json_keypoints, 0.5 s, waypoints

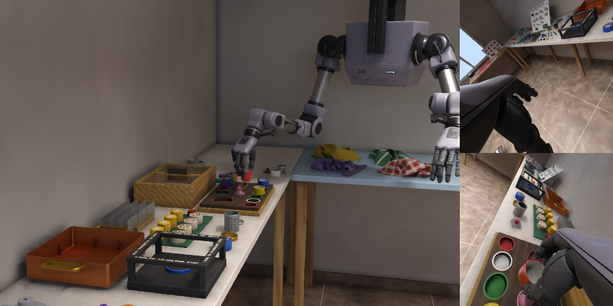R 533 -319 128, 0 0 -100, 100 1 0, 37, tips 14 19 124, 23 72 125, 5 71 125, -12 43 55, -28 41 51. L 593 425 246, 0 0 -100, -100 0 0, 96, tips 15 12 123, 26 -105 124, 5 -106 125, -16 -106 122, -40 -102 103. Base. Camera 2218 862 628, -78 -59 -20, -60 80 0
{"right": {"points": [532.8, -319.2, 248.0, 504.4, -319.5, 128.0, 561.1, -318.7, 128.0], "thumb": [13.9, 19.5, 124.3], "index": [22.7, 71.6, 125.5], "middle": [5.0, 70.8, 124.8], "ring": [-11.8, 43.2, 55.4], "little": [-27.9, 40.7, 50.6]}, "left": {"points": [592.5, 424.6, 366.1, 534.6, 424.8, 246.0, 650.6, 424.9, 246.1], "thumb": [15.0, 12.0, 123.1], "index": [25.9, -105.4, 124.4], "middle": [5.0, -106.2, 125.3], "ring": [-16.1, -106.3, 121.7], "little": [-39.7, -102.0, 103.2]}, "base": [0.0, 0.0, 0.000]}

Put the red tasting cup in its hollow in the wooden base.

{"right": {"points": [609.5, -247.3, 205.0, 588.7, -248.7, 85.0, 630.4, -246.8, 85.0], "thumb": [15.7, 29.1, 122.5], "index": [22.7, 65.9, 124.5], "middle": [5.0, 67.2, 123.9], "ring": [-11.7, 43.2, 55.3], "little": [-27.7, 40.7, 50.5]}, "left": {"points": [592.4, 424.8, 365.9, 534.5, 424.8, 245.9, 650.5, 424.8, 245.9]}, "base": [-0.2, 0.0, 0.000]}
